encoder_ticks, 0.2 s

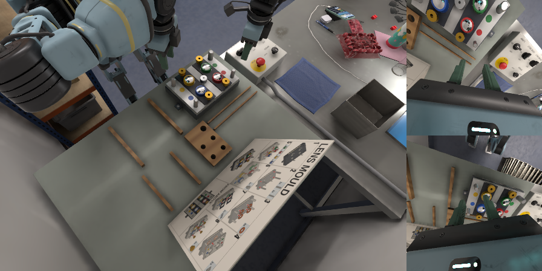R joints 143 24 -87 126 -65 85 72, 322 -47 189, 1 3 -100, -49 87 2, 40. L joints 128 40 -79 108 102 -103 -86, 465 173 188, 0 -1 -100, -40 91 -1, 40. Torso joints 387. Base. Camera 719 -326 712, -24 32 -92, 70 71 6
3672,2322,1053,3479,1303,3019,2868,40,3502,2506,1146,3281,3212,875,1071,40,387,0,0,2048

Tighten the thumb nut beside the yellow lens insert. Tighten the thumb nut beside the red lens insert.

3675,2331,1058,3480,1309,3027,2863,40,3533,2513,1116,3277,3229,888,1059,40,386,0,0,2048
